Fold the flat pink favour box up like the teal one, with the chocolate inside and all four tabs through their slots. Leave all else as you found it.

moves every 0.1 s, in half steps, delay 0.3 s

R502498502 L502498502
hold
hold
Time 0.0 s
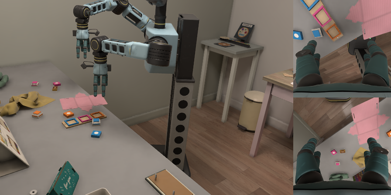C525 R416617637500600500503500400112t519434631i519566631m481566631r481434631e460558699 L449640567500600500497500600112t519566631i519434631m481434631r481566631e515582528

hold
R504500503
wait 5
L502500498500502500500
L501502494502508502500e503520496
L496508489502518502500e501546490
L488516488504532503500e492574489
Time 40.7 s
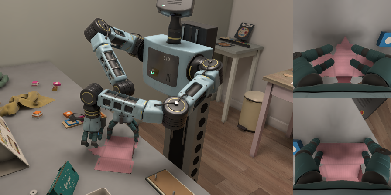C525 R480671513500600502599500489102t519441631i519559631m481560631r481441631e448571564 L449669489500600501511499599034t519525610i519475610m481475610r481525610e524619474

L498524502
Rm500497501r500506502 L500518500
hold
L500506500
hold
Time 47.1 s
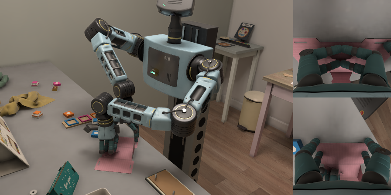C525 R480671513500600502599500490102t519441631i519559631m481559631r481441631e448571564 L470676488515599498511500599000t519505608i519494608m481490605r481503605e535623468

L498502500
L494492499
L488478500500500500500
L479462503501500504500
L469452505501500508500t500494497i500509495e480466499
Rm500493502 L456448508502500510500r500498499e473460502
Rr500508503 L450446507501500510500i500509494
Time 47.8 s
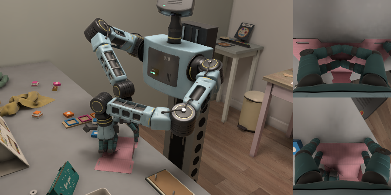C525 R480671513500600502599500490102t519441631i519559631m481559631r481441631e448571564 L468673488514599498511500599000t519505609i519494609m481490605r481503605e534622468

L457446506501500508500
L473452504501500508500i500510493m500502499r500498499
L500464500t500496496i500508494m500502500r500499500
L523484497501500506500t500499499i500503498m500497503r500503503
Rr500508502 L537508495m500497502r500503502
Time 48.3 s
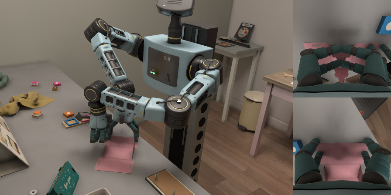C525 R480671513500600502599500490102t519441631i519559631m481559631r481441631e448571564 L459662489508600499511500599000t519504609i519494610m481490605r481502605e528614469

L537528495499500504500t500499499i500502498
L523540497t500499498
L504540501500500502500
L490528502t500499498
L481514503t500499499i500502498
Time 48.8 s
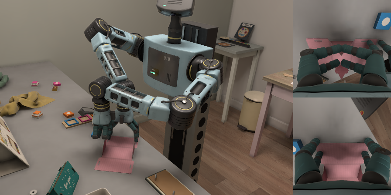C525 R480671513500600502599500490102t519441631i519559631m481559631r481441631e448571564 L464662488504600499511501599000t519506610i519493610m481487608r481505607e535616465

L481502503
Rm500493502 L484498502t500499499
L488498502
Rr500508501
hold
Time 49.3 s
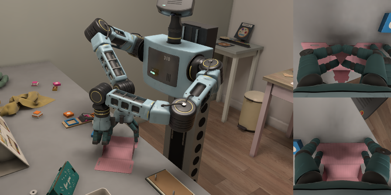C525 R480671513500600502599500490102t519441631i519559631m481559631r481441631e448571564 L462666489504600499511500599000t519506609i519493609m481487608r481505607e532617467

L500498500t500500499
L500498500i500501498
Rr500508502
Rm500492501 Li500501499
R501508504t500510500i500490500m500488500r500514501 L502498500502500502500
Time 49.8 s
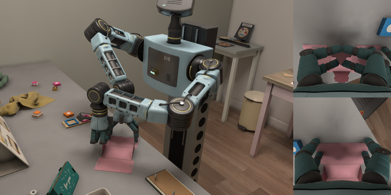C525 R480671513501600502599500490102t519441631i519559631m481559631r481441631e448571564 L460666489503600499511500599000t519507608i519493609m481487608r481505607e532617467

R501500504t500512500i500488500m500487500 L506494501501500506500t500499500
R501486504t500512500i500488500m500486501 L510484499501500506500
R501466504t500512500i500489500m500486501r500514501 L512468500
R495454509t500505500i500489500m500501500r500512500 L512454500500500502500i500502499
R480458525500498500500t500505500i500495500m500504500r500504500 L508446503
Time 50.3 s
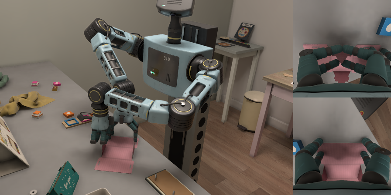C525 R480670513500600503599500490079t519453631i519548631m481549631r481451631e448571564 L461664488501600500511500599000t519507608i519493608m481487608r481505607e533617466

R461466547500496500500t500504500i500495500r500504500 L506448503
R437466571t500502500i500498500m500496500 L502456502t500499499
R420462591500496500500t500505500i500492500m500488500r500508500 L500470502e496478497
R412460602500494500500t500501500i500498500m500493500r500503500 L499482504e496478497
R409462606500494500500t500503500i500497500m500499500r500503500 Le498484498
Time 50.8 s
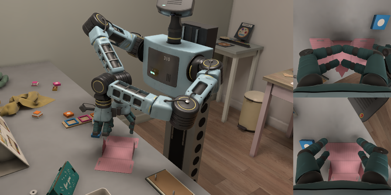C525 R474662520500600503600500491063t519461631i519540631m481550631r481459631e443565574 L463654488500600500511500599000t519507608i519493608m481487608r481505607e534613464

R411466606502494500500t500499500i500502500m500496500r500499500e446518646
R410472604502494500500e440558657
R407480606502494500500t500499500e448588662
R405488607502494502500e468598663
R405494609502494502500e493596655 L502498500
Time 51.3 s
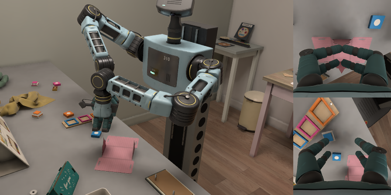C525 R454654542501600502600499496059t519462631i519537631m481541631r481463631e430565606 L463652488500600500511500599000t519506608i519493608m481487608r481505607e534610464

R405498609502494502500e515592646
R405500609502494502500e532582626
R405500609
R407500609502496502500
R407500608502494502500 L502498500
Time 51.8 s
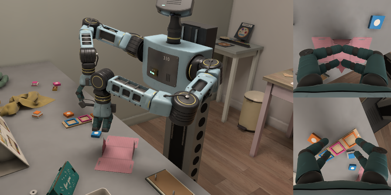C525 R433652566501600501600499501060t519462631i519538631m481539631r481462631e429586641 L462652488500600500511500599000t519506608i519493608m481487608r481505607e534610464

R407500608502494502500
R407500608504494503500
R407504609504494503500
R405508609502494502500
R407512609502494502500e525524520
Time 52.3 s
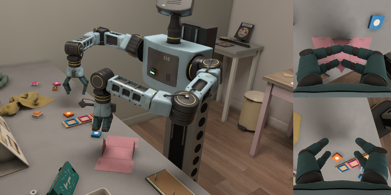C525 R409652592501600501600499505060t519462631i519538631m481539631r481462631e441599659 L462652489500600500511500599000t519506608i519493608m481487608r481505607e534610464

R407518608502494502500e515518510 L504498501
R407524606502494502500e507510505
R407528606e496498497
R409530606502496502500e489494490 L502498498
R416528601502494502500e482486487
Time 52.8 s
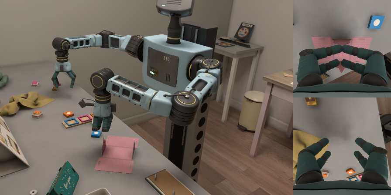C525 R388656615501600500599499510060t519462631i519538631m481539631r481462631e447604664 L462652489500600500511500599000t519506608i519493608m481487608r481505607e534610464

R429522582e478480483
R449516559
R473508532
R490502515
hold
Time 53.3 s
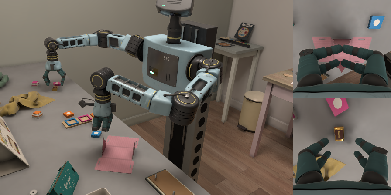C525 R372662633501600500599499513060t519462631i519538631m481539631r481462631e443601661 L462651488500600500511500599000t519506608i519493608m481487608r481505607e534609464

hold
hold
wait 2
R505498497 L504498501
L506498499
R505496497
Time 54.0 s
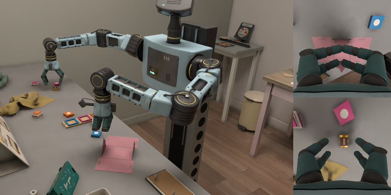C525 R371662634500600501599500513060t519462631i519538631m481539631r481462631e443601661 L462651488500600500511500599000t519506608i519493608m481487608r481505607e534610464

R504496499
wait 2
Lt500499501i500501500m500499501r500501501
Lt500508510i500493510m500492510r500509511
Lt500528523i500472523m500475522r500529523
Lt500551523i500450523m500457523r500550524
